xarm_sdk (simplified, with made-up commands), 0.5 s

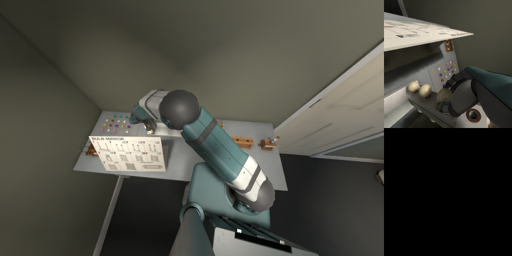R 355 590 244, 52 -5 -85, -28 93 -22, 30, tips 16 23 124, 23 69 125, 3 68 125. Base. Head 12 62. Camera 4 187 949, 46 10 -88, 22 -98 0
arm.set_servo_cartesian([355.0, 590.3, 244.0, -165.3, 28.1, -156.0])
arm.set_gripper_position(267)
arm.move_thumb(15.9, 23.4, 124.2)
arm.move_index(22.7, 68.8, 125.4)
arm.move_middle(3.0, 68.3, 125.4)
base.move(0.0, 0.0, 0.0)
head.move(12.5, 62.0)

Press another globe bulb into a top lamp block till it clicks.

arm.set_servo_cartesian([356.7, 590.8, 243.7, -165.3, 28.1, -156.0])
arm.set_gripper_position(371)
arm.move_thumb(15.7, 16.3, 124.4)
arm.move_index(23.1, 76.6, 125.7)
arm.move_middle(3.2, 76.3, 125.6)
base.move(-0.3, 0.0, 0.1)
